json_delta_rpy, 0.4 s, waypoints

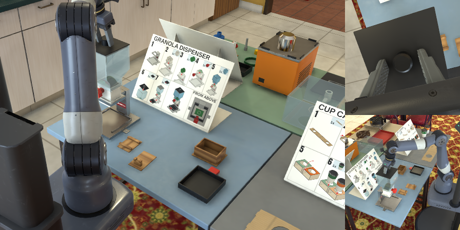R 478 247 374, 25 -5 -97, -13 -99 1, 49. Base. Camera -583 -626 991, 72 39 -57, 50 -86 4

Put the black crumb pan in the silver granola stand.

{"arm": {"position": {"x": -0.1, "y": -10.2, "z": 39.4}, "rotation": {"roll": 0.1, "pitch": -0.5, "yaw": -8.5}}, "base": {"forward": 0.1, "left": 0.2, "turn_left": 0.0}}
